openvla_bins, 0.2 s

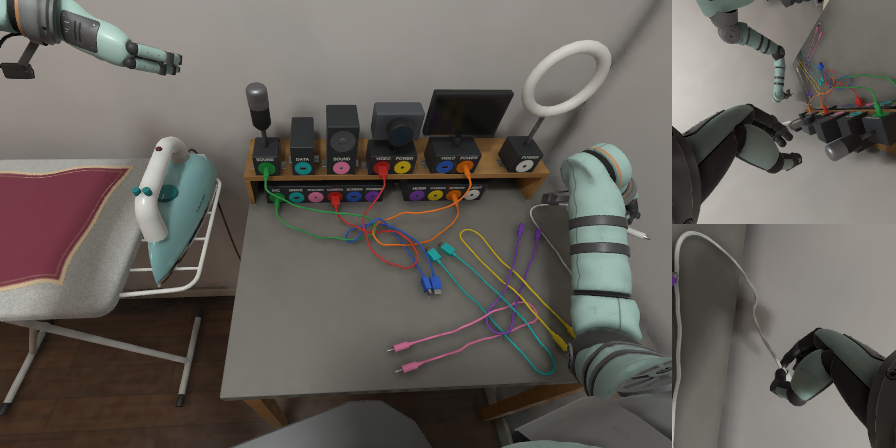R 555 15 617, 42 85 32, 77 -52 38, 0, tips 14 30 90, 16 45 92, 5 37 56. L -244 -232 457, 43 -23 87, -85 -44 31, 20, tips 13 -23 105, 18 -55 105, 4 -56 105. Base. Head -19 46. Camera 606, 3 -61 -79

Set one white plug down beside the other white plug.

128 157 137 129 131 145 0 128 128 128 128 128 128 128 128 128 128 128 128 128 128 128 64 128 128 128 128 128 128 128 128 128 128 128 128 128 128
